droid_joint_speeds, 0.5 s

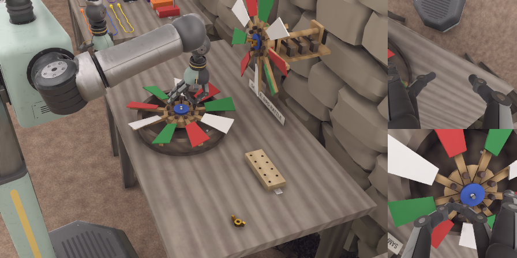R joints 103 7 -120 77 -64 22 10, 573 -27 115, -6 3 -100, -88 48 7, 0, tips 0 -6 143, 23 96 135, 0 5 145, -23 94 137. L joints 114 74 -119 135 -78 2 74, 362 322 142, 1 -6 -100, -24 97 -6, 65, tips 0 42 145, 23 -103 129, 0 -41 146, -23 -102 129. Torso joints 747. Base. Camera -103 -1148 1049, 40 66 -63, 86 -51 1

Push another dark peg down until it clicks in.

[-0.11, -0.04, -0.05, -0.10, 0.05, -0.04, -0.04, 1.00, 0.000, -0.005, 0.002, 0.000, -0.014, 0.010, 0.000, 0.003, 0.002, 0.000, -0.007, 0.004, -0.01, -0.02, 0.00, -0.03, 0.01, 0.01, -0.01, 0.48, 0.000, 0.000, 0.000, 0.000, 0.000, 0.000, 0.000, 0.000, 0.000, 0.000, 0.000, 0.000, -0.001, 0.000, 0.000, 0.000]
